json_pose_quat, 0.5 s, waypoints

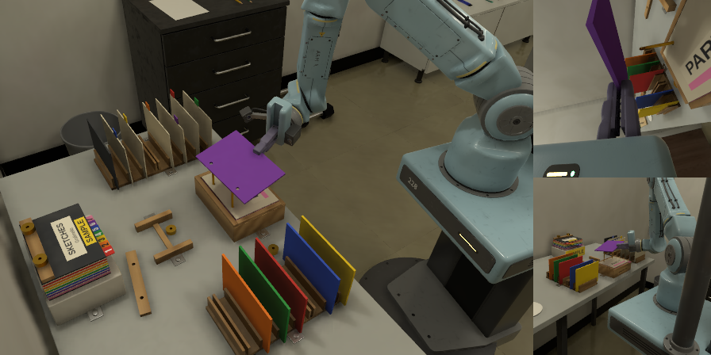R 511 -158 914, 82 55 -18, -9 -18 -98, 3. Base. Camera 806 508 1507, -32 -67 -67, -92 39 5
{"arm": {"position": [0.511, -0.158, 0.914], "rotation": [0.548, -0.695, 0.327, -0.331], "gripper": 0.003}, "base": [0.000, 0.000, 0.000]}

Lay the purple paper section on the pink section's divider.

{"arm": {"position": [0.499, -0.181, 0.889], "rotation": [0.564, -0.629, 0.414, -0.340], "gripper": 0.000}}
